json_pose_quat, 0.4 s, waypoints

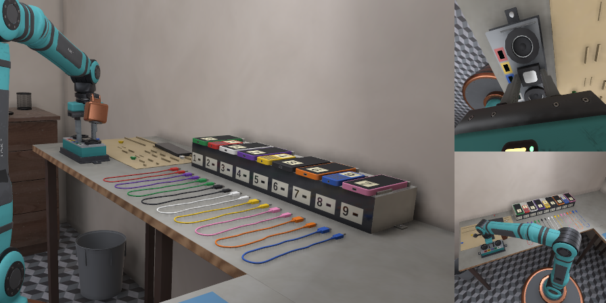R 286 545 67, 1 2 -100, 93 36 2, 41. Camera 289 -1100 360, 29 94 -20, 96 -29 5
{"arm": {"position": [0.286, 0.545, 0.067], "rotation": [0.000, -0.564, -0.826, -0.012], "gripper": 0.041}}

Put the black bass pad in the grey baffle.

{"arm": {"position": [0.287, 0.546, 0.067], "rotation": [-0.003, -0.566, -0.824, -0.008], "gripper": 0.029}}
